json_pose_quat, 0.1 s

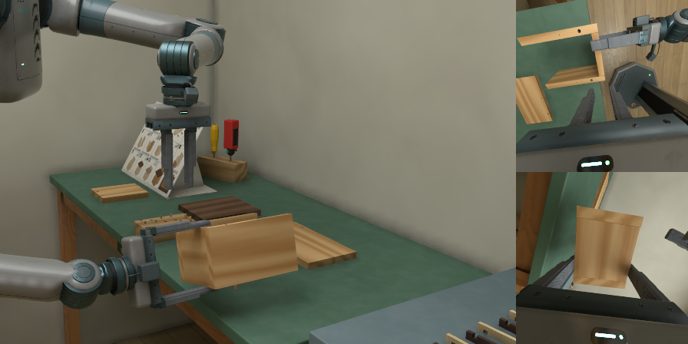R 515 -217 129, 87 50 0, -14 23 96, 119. L 452 -107 253, 0 0 -100, -88 -48 0, 36. Base. Camera 525 -1381 599, 7 97 -25, 100 -7 3
{"right": {"position": [0.515, -0.217, 0.129], "rotation": [0.434, 0.267, 0.653, 0.560], "gripper": 0.119}, "left": {"position": [0.452, -0.107, 0.253], "rotation": [0.001, 0.861, -0.509, 0.001], "gripper": 0.036}, "base": [0.000, 0.000, 0.000]}

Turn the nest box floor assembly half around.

{"right": {"position": [0.516, -0.218, 0.113], "rotation": [0.367, 0.347, 0.608, 0.612], "gripper": 0.109}}
